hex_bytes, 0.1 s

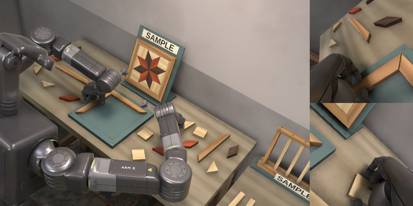R 160 1068 1014, -3 100 1, 49 1 87, 28, tips 16 17 107, 16 77 108, 6 44 74, -10 40 66, -21 39 59. L -147 1054 1142, 4 100 4, 76 0 -65, 10, tips 18 -29 107, 18 -63 108, 6 -45 63, -10 -43 56, -22 -42 51. Base. Camera 1074, 7 67 74, 99 -10 0

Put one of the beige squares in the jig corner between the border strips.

800800800800800800C537FF80C7FC8008008008008008008008008008008008008037FE7E1800800800DC97FF80E8028007F3801800800800800800800800800800800800800
